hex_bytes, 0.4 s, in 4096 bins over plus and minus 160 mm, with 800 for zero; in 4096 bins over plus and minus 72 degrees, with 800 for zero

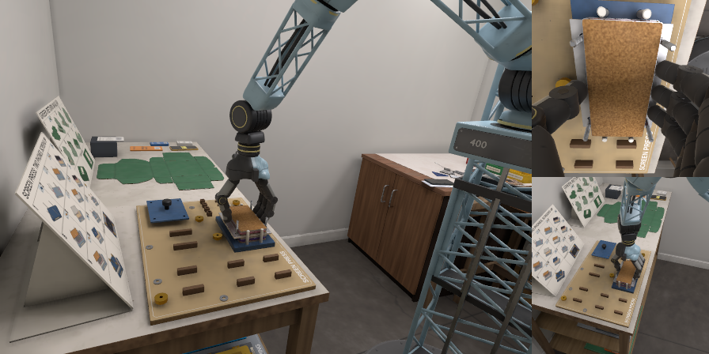R -23 399 832, 2 100 1, 92 -2 39, 75, tips 0 -51 176, 30 47 178, 0 47 178, -30 47 178. Camera 472, 3 32 95, 100 -9 0

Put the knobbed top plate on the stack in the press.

8027FE7FB8008008006B38007A780180085980080085980080084D800
